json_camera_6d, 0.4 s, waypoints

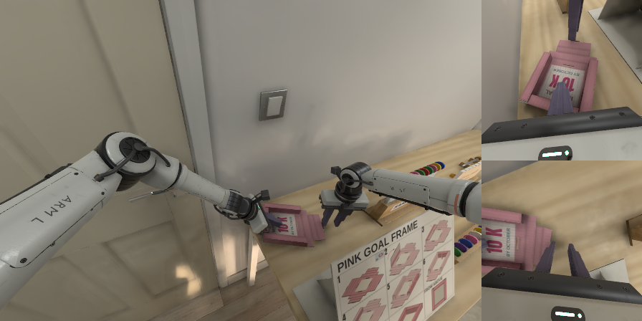R 340 233 654, 7 75 66, 99 2 -13, 33. L 144 241 665, 67 45 59, 29 58 -76, 0. Base. Camera 611, 0 -80 -60
{"right": {"position": [0.340, 0.233, 0.654], "rotation": [0.108, -0.666, 0.738, 0.992, 0.022, -0.126], "gripper": 0.033}, "left": {"position": [0.144, 0.241, 0.665], "rotation": [0.688, -0.680, -0.254, 0.288, 0.577, -0.764], "gripper": 0.000}, "base": [0.000, 0.000, 0.000]}

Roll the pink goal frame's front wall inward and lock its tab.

{"right": {"position": [0.315, 0.214, 0.646], "rotation": [0.104, -0.664, 0.740, 0.993, 0.029, -0.114], "gripper": 0.034}, "left": {"position": [0.142, 0.250, 0.672], "rotation": [0.699, -0.675, -0.238, 0.296, 0.575, -0.763], "gripper": 0.000}, "base": [0.000, 0.000, 0.000]}
